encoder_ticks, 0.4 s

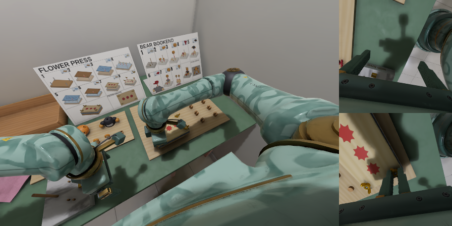R joints 77 32 -89 125 106 -112 54, 341 -91 892, 0 0 -100, -97 25 0, 12. L joints 100 32 -104 139 110 -96 53, 287 101 945, 0 -1 -100, -100 -10 0, 110. Torso joints 322. Base. Camera 138 -34 1351, 54 -28 -79, -46 -89 0
2921,2408,1030,3474,3251,777,2664,12,3184,2408,867,3634,3304,959,2650,110,322,0,0,2048

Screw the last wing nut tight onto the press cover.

2931,2405,1013,3473,3244,787,2766,6,3184,2408,867,3634,3305,959,2649,110,322,0,0,2048
